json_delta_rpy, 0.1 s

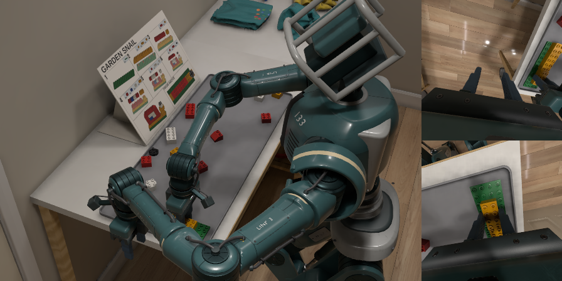R 396 127 37, 0 -1 -100, 18 98 -1, 30. L 461 316 141, 0 1 -100, -18 -98 -1, 46. Base. Camera 73 1073 1188, 19 -73 -65, -97 -25 -1

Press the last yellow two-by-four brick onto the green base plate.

{"right": {"position": {"x": 0.2, "y": -0.3, "z": -3.7}, "grip": 0.18}}
